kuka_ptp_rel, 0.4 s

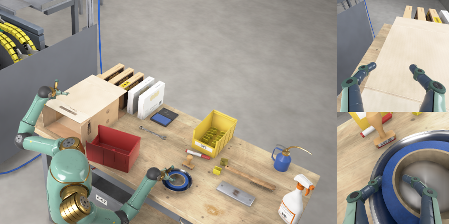R joints 45 -10 -30 91 12 -75 110, 514 105 34, 66 47 -59, 41 -88 -24, 25, tips 0 -18 96, 0 18 97. L joints -67 28 120 109 -101 71 -84, 15 603 208, 49 72 -50, 83 -56 0, 46, tips 0 29 97, 0 -28 97. Torso joints 324. Camera 55 -1238 1498, 23 76 -61, 97 -21 10

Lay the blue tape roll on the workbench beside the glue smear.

R: PTP_REL {A1 -0.38, A2 0.33, A3 0.14, A4 0.06, A5 0.18, A6 0.37, A7 -0.31}
R: GRIP(23.2)
R: SET_thumb({thumb_x 0.0, thumb_y 2.5, thumb_z 0.0})
R: SET_index({index_x 0.0, index_y -2.6, index_z 0.0})
L: GRIP(46.1)
